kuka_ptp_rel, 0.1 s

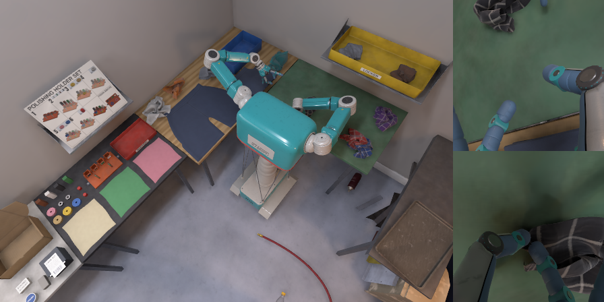R joints 92 19 -94 115 67 -83 132, 337 -16 816, 30 -8 -95, 93 -22 30, 3, tips 0 -7 123, 96 0 108, 0 9 123, -93 0 111. L joints 80 102 -84 127 -46 41 -145, 378 269 976, 18 -67 -72, -97 -26 0, 40, tips 0 26 123, 96 0 109, 0 -27 124, -90 0 114. Torso joints 391. Base. Camera -709 -375 2350, 30 35 -89, 65 -76 -8

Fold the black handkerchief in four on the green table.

R: PTP_REL {A1 -0.02, A2 0.08, A3 -0.01, A4 -0.08, A5 -0.01, A6 0.05, A7 -0.14}
R: GRIP(0.0)
R: SET_thumb({thumb_x 0.0, thumb_y 1.5, thumb_z 0.1})
R: SET_middle({middle_x 0.0, middle_y -1.8, middle_z 0.1})
